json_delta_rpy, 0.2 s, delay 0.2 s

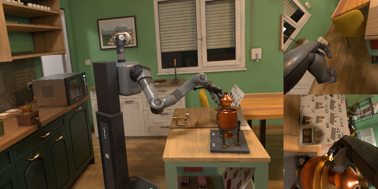R 379 -644 1007, -6 -48 -88, 99 -11 -1, 16, tips 18 33 122, 25 65 124, 6 65 124, -13 40 61. L 521 351 1057, 0 0 -100, -100 9 0, 17, tips 17 -23 108, 26 -69 109, 6 -44 75, -13 -40 67. Base. Camera -1165 -1654 1464, 63 75 -20, 75 -65 -8

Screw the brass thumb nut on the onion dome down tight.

{"right": {"position": {"x": 0.6, "y": -1.2, "z": -1.9}, "rotation": {"roll": -0.9, "pitch": 0.3, "yaw": -20.9}, "grip": 0.01, "thumb": {"thumb_x": -0.5, "thumb_y": -4.6, "thumb_z": 2.4}, "index": {"index_x": 0.0, "index_y": 3.1, "index_z": 1.5}, "middle": {"middle_x": 0.0, "middle_y": 2.5, "middle_z": 1.6}, "ring": {"ring_x": 0.0, "ring_y": 0.5, "ring_z": -1.6}}, "base": {"forward": 0.1, "left": 0.0, "turn_left": 0.0}}
